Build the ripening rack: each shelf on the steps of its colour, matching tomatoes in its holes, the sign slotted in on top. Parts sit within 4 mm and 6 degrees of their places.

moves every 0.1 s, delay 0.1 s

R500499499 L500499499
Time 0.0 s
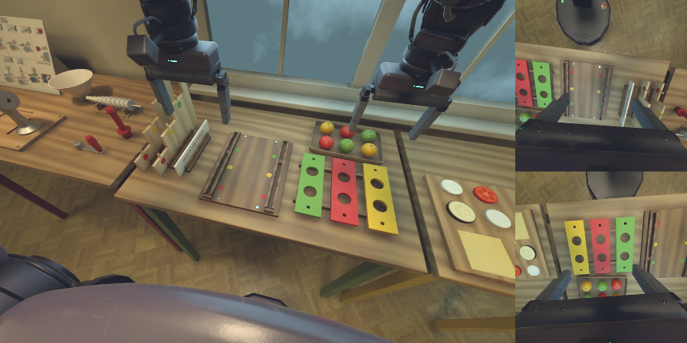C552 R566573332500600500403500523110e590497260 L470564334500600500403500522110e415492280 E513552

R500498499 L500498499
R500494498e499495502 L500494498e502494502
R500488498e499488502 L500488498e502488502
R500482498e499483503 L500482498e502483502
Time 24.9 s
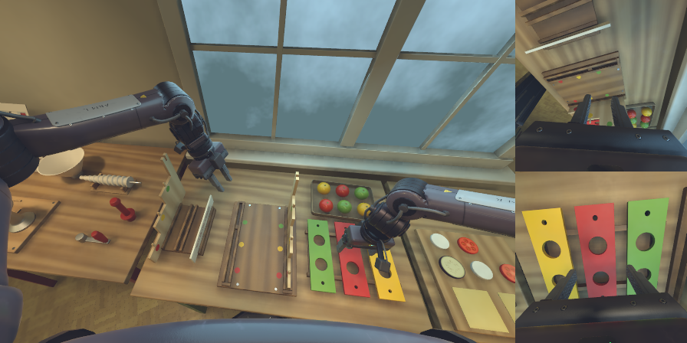C551 R577665304500600500401500511088e625555264 L472631344530594484551498586036e405548298 E500550

L455499500513535513500e499474494
L455499500512536509500
L454500500510537506500
L452501499506537503500
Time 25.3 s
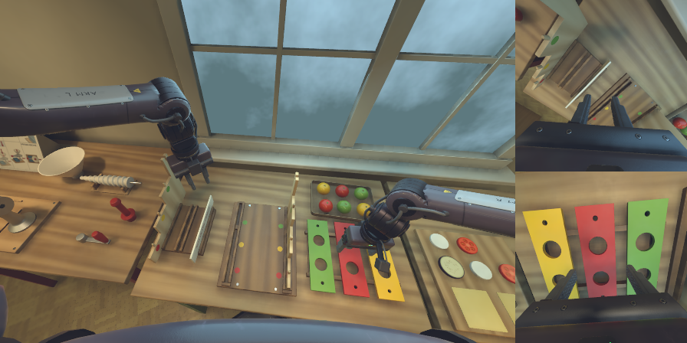C551 R577666304500600500401500511088e625556264 L452631344504600496589498546036e402535295 E500550

L450502498502535501500
L451503498501528500500
L455504498500520500500e480510484
L467503498500511500500e486513490
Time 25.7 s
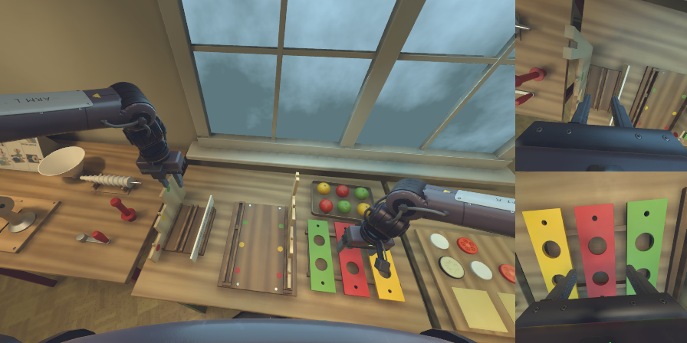C551 R577666304500600500401500511088e625556264 L431632344501600501600499497036e393533286 E500550

L479502498500505501500e493505494
L490500499
hold
hold
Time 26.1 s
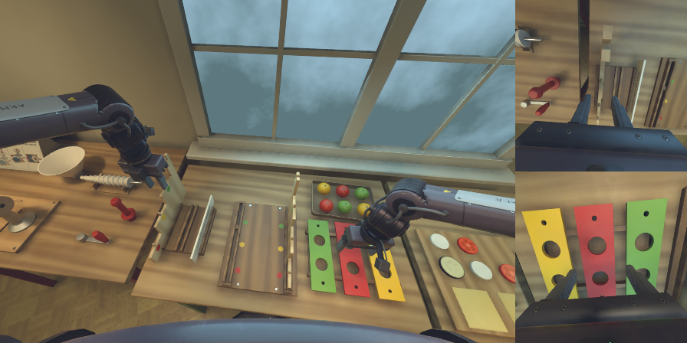C551 R577665304500600500401500511088e625556264 L420633344501600500599500486036e388536282 E500550

hold
hold
hold
hold
L501500499
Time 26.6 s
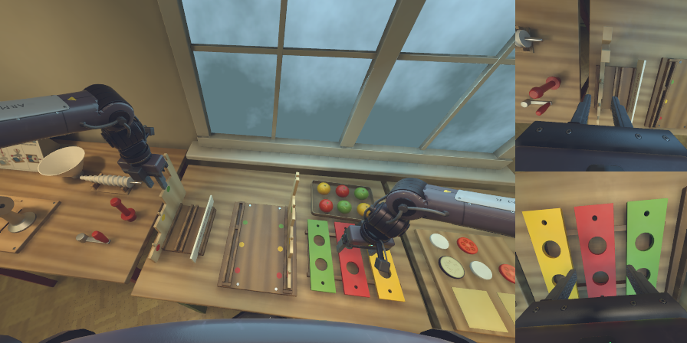C551 R577665304500600500401500511088e625556264 L421633344500600500599500486036e388536282 E500550

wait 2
L500499499
hold
L499502498500499500500
L498507498500498500500
